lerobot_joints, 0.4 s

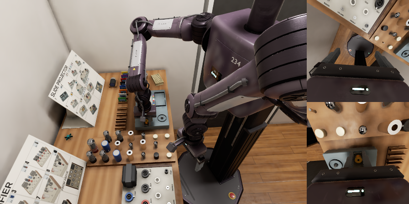R joints 76 53 -109 113 -65 -19 -102, 366 -213 61, 0 0 -100, 93 -36 0, 24. L joints 136 8 -143 136 -31 8 24, 305 98 197, 0 0 -100, 8 -100 0, 110. Torso joints 836. Base. Camera 540 369 864, -24 -64 -73, -92 40 -4
{"right_j1.pos": 76.4, "right_j2.pos": 52.9, "right_j3.pos": -109.2, "right_j4.pos": 112.5, "right_j5.pos": -64.7, "right_j6.pos": -18.8, "right_j7.pos": -102.0, "right_grip.pos": 22, "left_j1.pos": 136.3, "left_j2.pos": 8.2, "left_j3.pos": -142.7, "left_j4.pos": 136.2, "left_j5.pos": -30.5, "left_j6.pos": 8.3, "left_j7.pos": 24.3, "left_grip.pos": 100, "t1.pos": 835.8, "forward.pos": 0.0, "left.pos": 0.0, "turn_left.pos": 0.0}

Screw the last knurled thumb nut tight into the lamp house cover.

{"right_j1.pos": 76.3, "right_j2.pos": 55.5, "right_j3.pos": -109.5, "right_j4.pos": 113.1, "right_j5.pos": -64.0, "right_j6.pos": -18.8, "right_j7.pos": -104.3, "right_grip.pos": 22, "left_j1.pos": 136.3, "left_j2.pos": 8.2, "left_j3.pos": -142.7, "left_j4.pos": 136.2, "left_j5.pos": -30.5, "left_j6.pos": 8.2, "left_j7.pos": 24.4, "left_grip.pos": 100, "t1.pos": 835.8, "forward.pos": 0.1, "left.pos": 0.1, "turn_left.pos": 0.0}
